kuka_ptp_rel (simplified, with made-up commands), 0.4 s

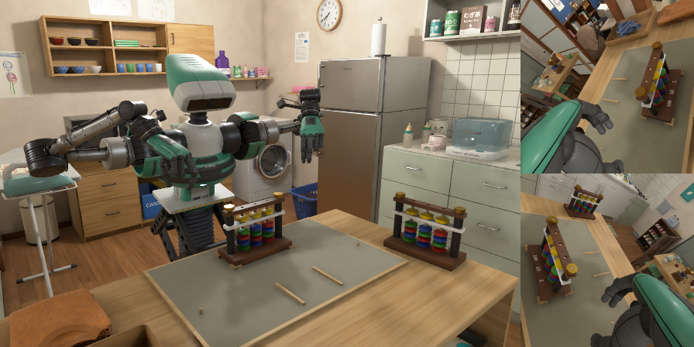R joints 125 85 -84 126 106 -76 7, 410 -239 271, 1 1 -100, 79 61 1, 46, tips 15 16 124, 24 77 125, 6 78 126, -10 41 66, -21 39 60. L joints 122 82 -81 126 107 -76 8, 406 220 273, -1 0 -100, -76 65 0, 46, tips 15 -16 124, 24 -77 125, 6 -77 126, -10 -41 66, -22 -39 60. Torso joints 207. Base. Camera 1298 -607 557, -78 56 -27, 58 81 -2

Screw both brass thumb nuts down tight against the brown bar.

R: PTP_REL {A1 -0.19, A2 0.71, A3 0.37, A4 -0.96, A5 1.28, A6 -0.86, A7 -2.72}
R: GRIP(46.5)
L: PTP_REL {A1 0.02, A2 -0.10, A3 0.01, A4 0.01, A5 -0.04, A6 -0.02, A7 0.11}
